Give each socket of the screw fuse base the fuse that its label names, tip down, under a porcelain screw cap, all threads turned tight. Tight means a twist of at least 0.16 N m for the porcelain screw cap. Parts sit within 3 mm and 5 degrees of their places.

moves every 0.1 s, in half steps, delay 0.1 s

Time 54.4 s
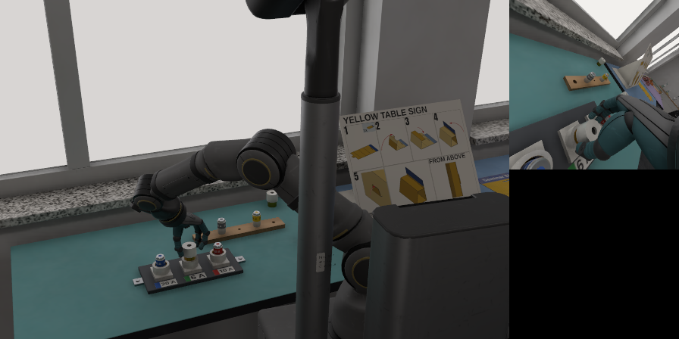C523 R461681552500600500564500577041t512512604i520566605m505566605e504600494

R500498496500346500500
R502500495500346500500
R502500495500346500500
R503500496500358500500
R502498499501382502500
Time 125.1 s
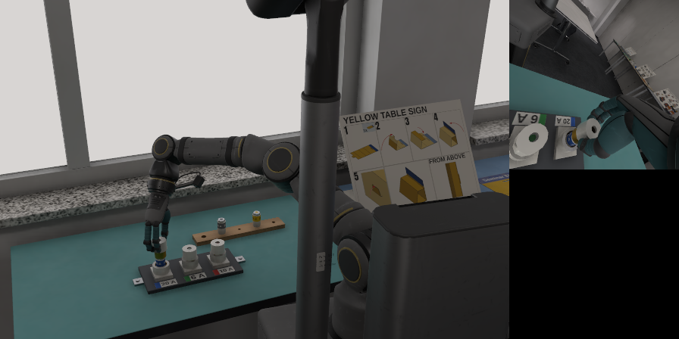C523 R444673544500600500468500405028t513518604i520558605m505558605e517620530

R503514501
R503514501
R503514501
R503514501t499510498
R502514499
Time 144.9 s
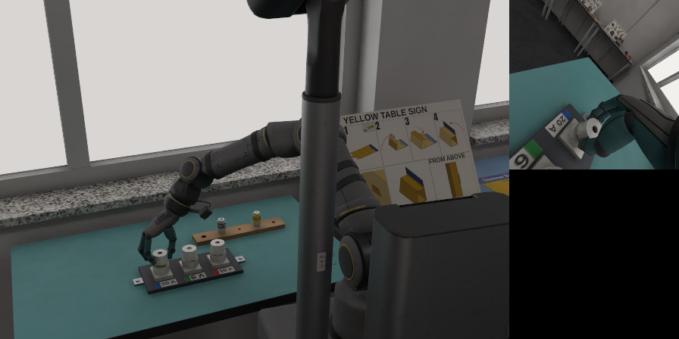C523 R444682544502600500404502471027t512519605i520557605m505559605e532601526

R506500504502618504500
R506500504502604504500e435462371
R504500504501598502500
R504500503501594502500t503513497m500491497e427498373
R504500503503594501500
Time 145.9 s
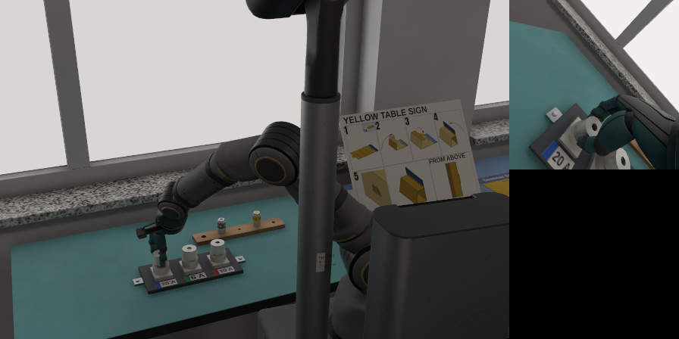C523 R444682544499600497468503595027t516520605i520559605m506560604e508594480

R503498501504664496500
R504500498504658496500
R503500496503644496500t498516496i499495499m500496499
R504500496500620496500
R504500496500590496500
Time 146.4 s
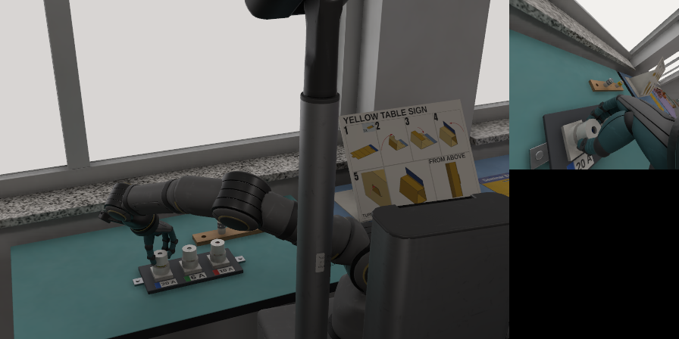C523 R444682545498600500567501575027t512518605i520557605m505558605e492615480

R506500495498558496500t502510498i500497499m500496499
R504500496498528496500t501501500i500499500m500499500
R504500496498498496500t501499500i500501500m499500500
R503500496499466498500t500498500m500501500
R501500497499432498500t500498500i500502500m500502500
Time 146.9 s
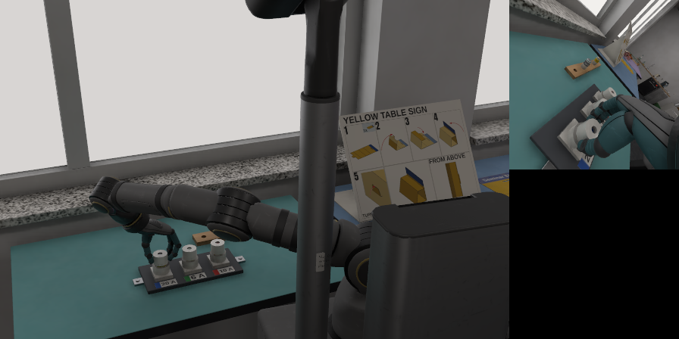C523 R444682545499600500590500543029t512516605i520558605m505559606e490626491

R501500497500398500500t500498500i500503500m500503500
R504498498500370500500t500495500i500507500m500506500
R504498498499354498500t500497500
R504500496501346497500
R502502495501342497500i500502500
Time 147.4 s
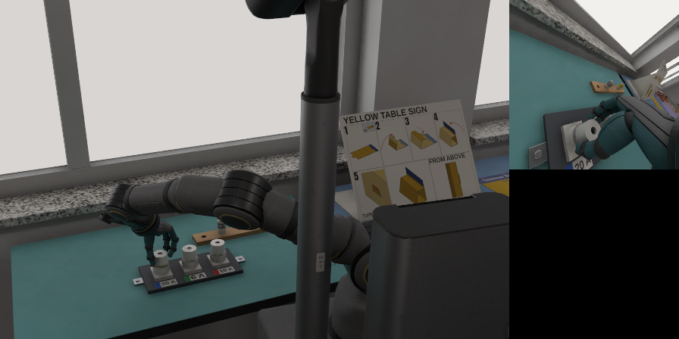C523 R445682545499600499539501592041t512512605i520565605m505565606e498606475

R501504493500344500500t500501500
R502502495500348500500
R502500495501356502500
R501496497502372504500e588450621
R497492499502388504500
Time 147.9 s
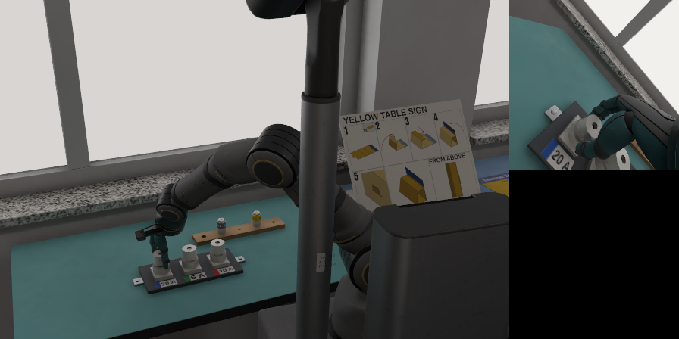C523 R445684544502600498452503588041t512512605i520566605m505566606e510592483

R496488502503398505500e583490629
R497490504502398504500e584508635
R497488504500390504500e583530642
R497488504500380504500e576552643
R496486504496366506500e563576638
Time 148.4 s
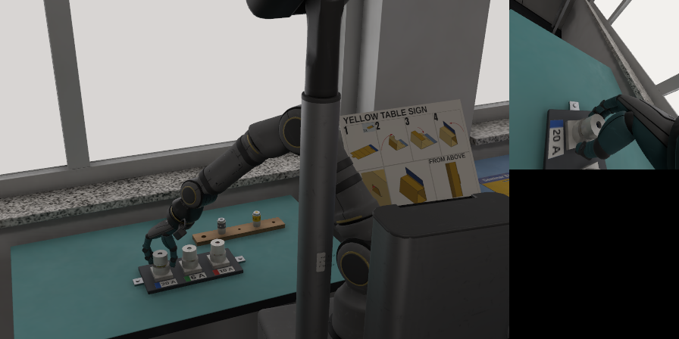C523 R445684544503600500406503534041t512513605i520566605m505566606e525590508

R496484506496356506500
R499486507495348507500
R502490508496348506500t500504500i500496500m500496500
R505496509496358504500t500506500i500495500m500494500
R505500506496376502500i500495500
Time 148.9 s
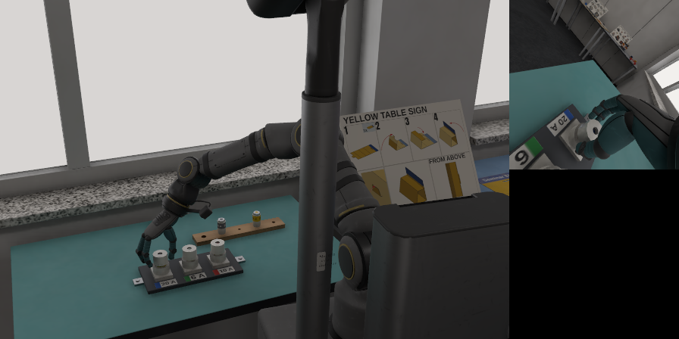C523 R444682544501600501416502445039t512513605i520565605m505565606e530607530

R507502505498404501500t500501500i500494500m500494500
R505500502498432501500i500494500m500494500
R505500502497460499500i500494500m500499500
R505500502499480498500t500505499i500498499m500498499
Rt501511498i499496499m500496498
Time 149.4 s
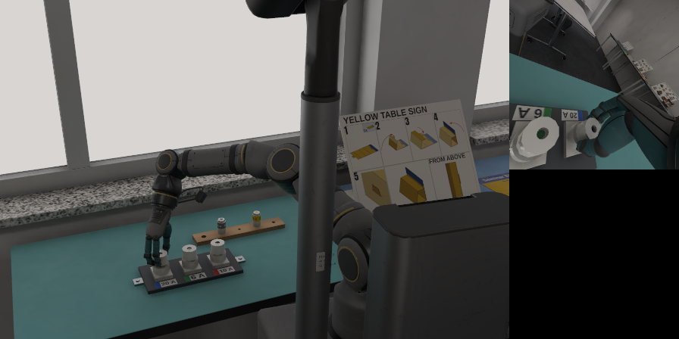C523 R444682544500600500466500406030t513516605i520558606m505559606e517623532

Rt501515496i499494498m500493497
Rt501515497i499493498m500492497
Rt501514497
R503498501500504500500t502519495i499490497m500490496
R503498501500520500500t504532488i498484495m500484493
R503498501500544500500t505540480i497479492m499479490
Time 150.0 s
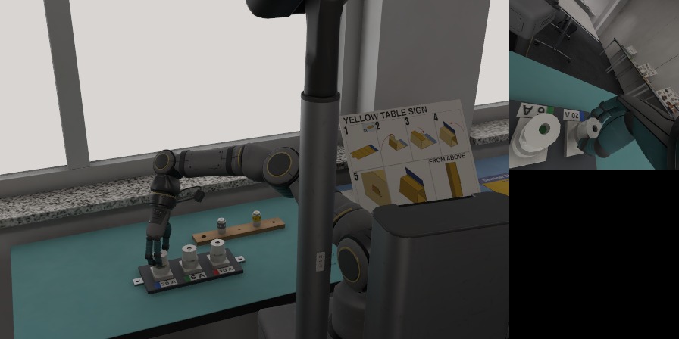C523 R444682544500600500467500405027t512518604i520558605m505558605e517623531

R503498501500576500500t505540480i497479492
R503498501500604500500t505537483i497480493m499480491
R503498501500624500500t504533486i498482494m501482493
R503498501500636500500t503535485i498481494
R503500501500642500500t504539481i498479492m500480491
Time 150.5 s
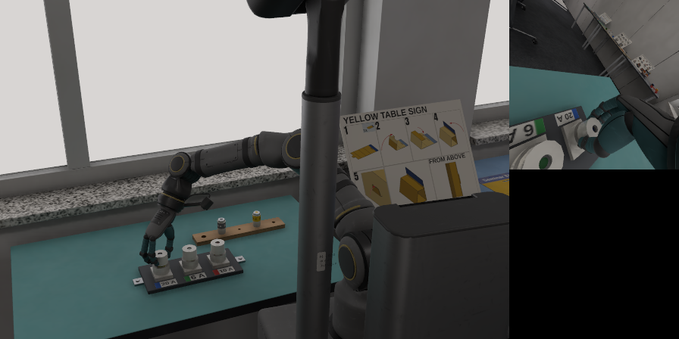C523 R444682544501600500427501431025t514520604i520558605m504558605e528611532

R505500502501642502500t504540480i497479492m500479490
R505502502501636502500
R506502504501628502500
R506502504501616502500
R506500504501606502500t510539480m495476489e425468361
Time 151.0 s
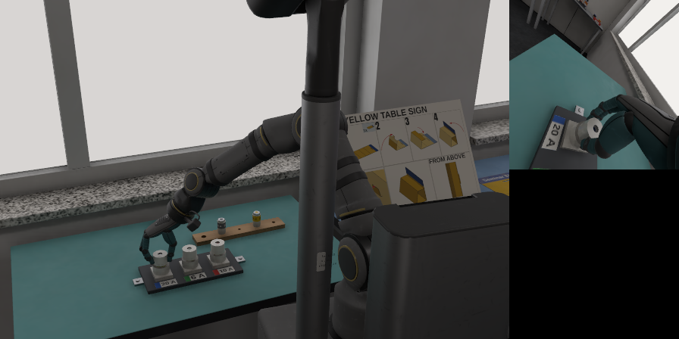C523 R444683544501600499401501515025t508521604i520557605m510559605e529592515

R504500504501598502500
R504500504502600499500e424506366
R504500504502610499500t507538481i498476491m505479491
R502498504504624498500
R501496502505634497500
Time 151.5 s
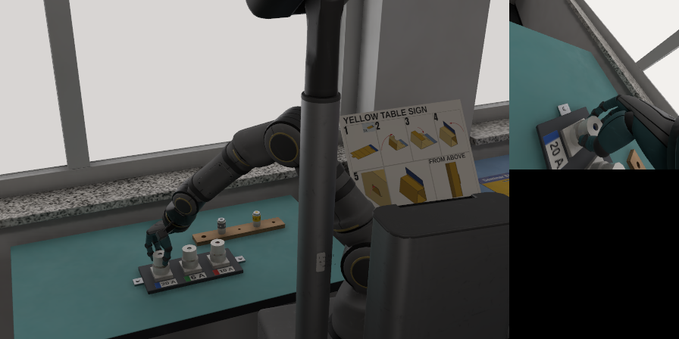C523 R445683544500600497434502575023t515522604i521559605m500556604e515589490

R497496499505636497500
R497496499505630497500
R497498499504618498500
R500498500504600498500
R500498500502584499500
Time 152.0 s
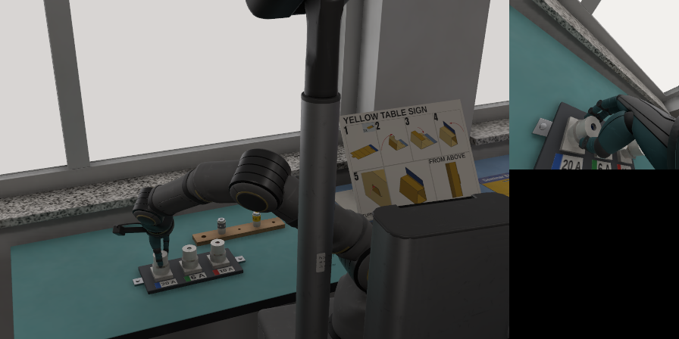C523 R445683544500600499514501599024t511520604i525556605m507558606e500603474

R501498502501572497500t509540480m497478489
R501498502501566497500
R503498501501566497500t511540480
R503498501499566498500
R504498500499566498500
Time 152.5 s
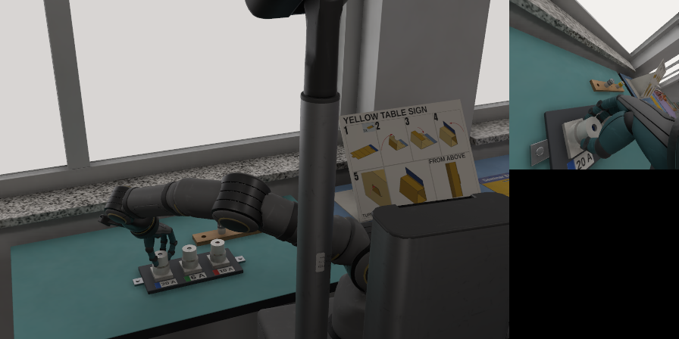C523 R444683544500600500561500579023t509521604i525555605m506558606e493614478

R504498500499566498500
R504498500499566498500t513540479i492479491
R504498500499560498500
R504498500499548498500
R506498499499534498500t516540479
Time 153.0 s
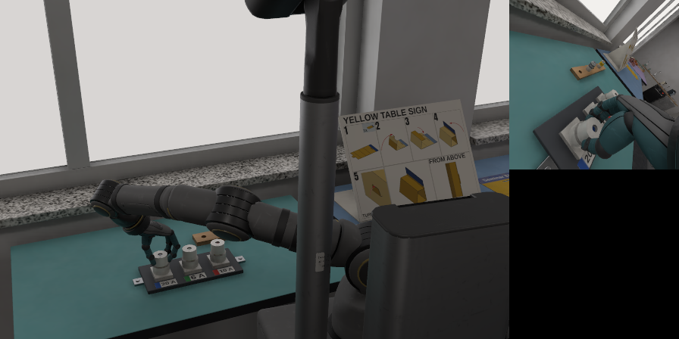C523 R444683545499600500588500547024t508521604i522556605m505558606e489625490

R505498497499526498500
R503498501500496500500
Rt518541478
R502498499
hold
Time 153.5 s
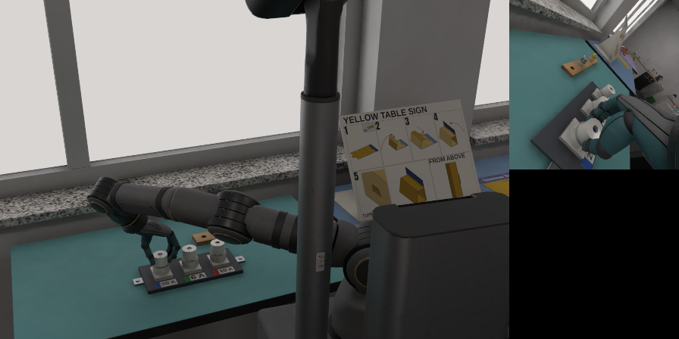C523 R444683545499600501593500537024t506520604i520556605m505558606e489629494

Rt519541478
Rt515534486i497483494m499483492
Rt506512498i499494499m500494498
R503496501t499500500i500501500m500501500
Rt500499500m501501500
R503494501t501499500i499502500m500502500
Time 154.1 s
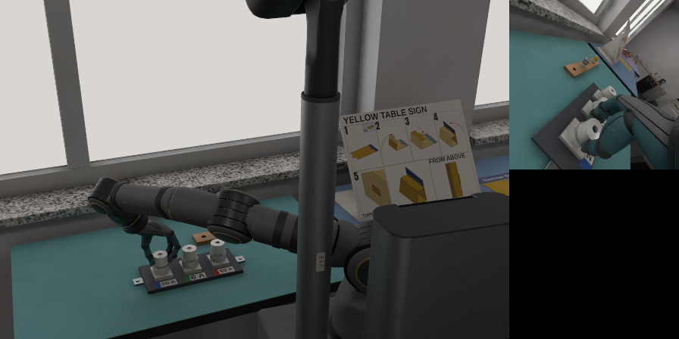C523 R444683545500600501592500539028t506518604i521558605m505560606e489629493

Rt501498500i499502500m500502500
R502490499t502494500i499506500m500505500
R502470499500492500500t504489500i500512500m500509500
R502444499500482500500t505488500i500514500m500512499
R503412501500470500500t504493500i500509500m500508499
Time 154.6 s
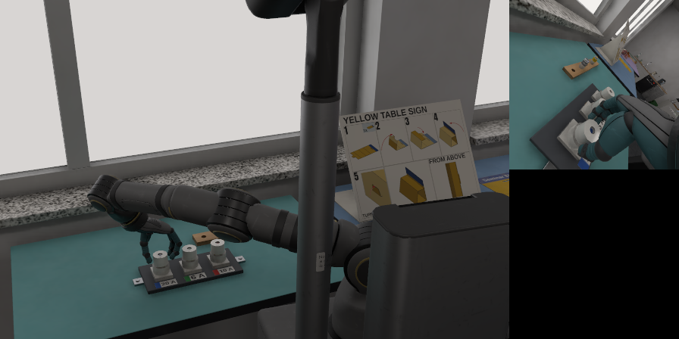C523 R444680545500600501591500540044t509510604i520567605m505567606e490628493

R503390501500462500500i500503500
R503394501497464499500
R503414501499470498500t501500500
R503446501
hold
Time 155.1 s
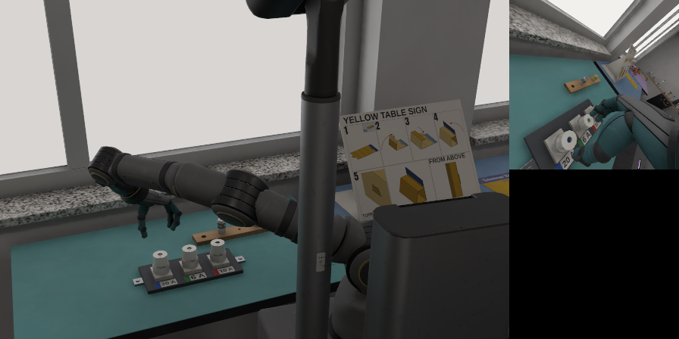C523 R444663545500600500581500559055t512506604i520573605m505573605e492616488

R503488501500496500500
hold
hold
hold
hold
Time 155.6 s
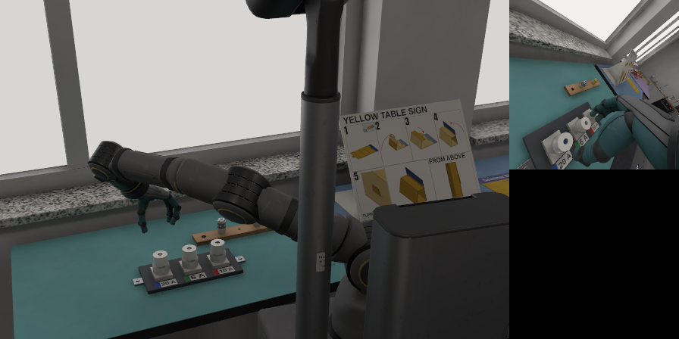C523 R444660545500600500579500561054t513506604i520573605m505573605e493614487

hold
hold
hold
hold
hold
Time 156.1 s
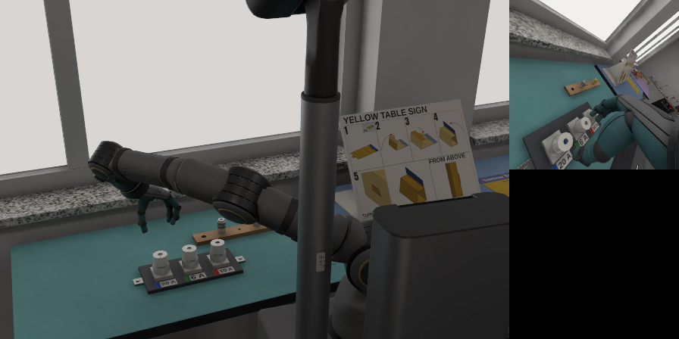C523 R444660545500600500579500561054t513506604i520573605m505573605e493614487

done
